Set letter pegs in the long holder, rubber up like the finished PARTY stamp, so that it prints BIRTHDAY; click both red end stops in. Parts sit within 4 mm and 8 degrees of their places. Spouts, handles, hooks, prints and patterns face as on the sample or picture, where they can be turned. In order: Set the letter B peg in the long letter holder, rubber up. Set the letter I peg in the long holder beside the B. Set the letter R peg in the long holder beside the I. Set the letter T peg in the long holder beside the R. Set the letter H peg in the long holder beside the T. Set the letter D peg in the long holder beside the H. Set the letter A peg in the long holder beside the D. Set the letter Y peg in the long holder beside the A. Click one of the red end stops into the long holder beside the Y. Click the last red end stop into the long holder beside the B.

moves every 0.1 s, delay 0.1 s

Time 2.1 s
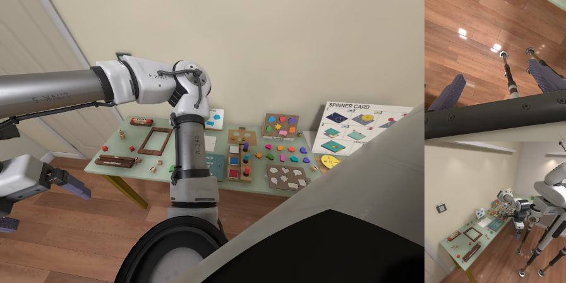C549 R416578270500600500587500549110e482543327 E471549

hold
B502501497
B507503488
B514507475
B521510462
B528513450
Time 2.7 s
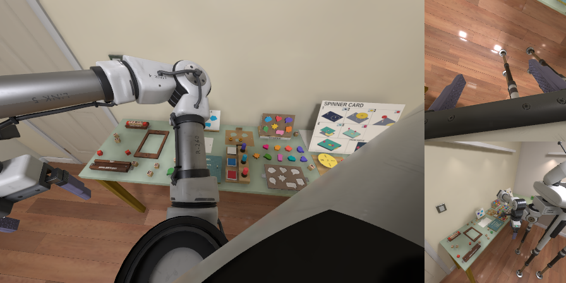C549 R416578270500600500587500549110e481543326 E471549

B533515441
B538517433
B541518427
B543519423
B544519422
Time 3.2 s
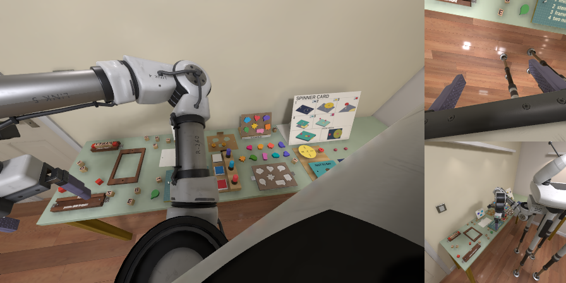C549 R416578270500600500587500549110e481543325 E471549

B543519424
B541518427
B538516432
B534515439
B529513449
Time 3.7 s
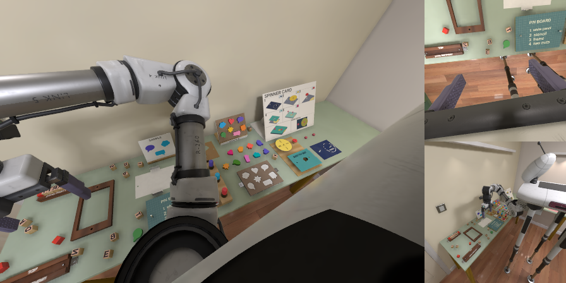C549 R416578270500600500587500549110e481543325 E471549

B522511460
B515507472
B508504484
hold
hold
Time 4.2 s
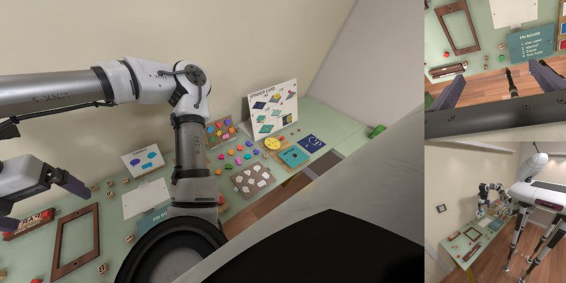C549 R416578270500600500587500549110e482543327 E471549

hold
hold
hold
E508501
E532505
E566510
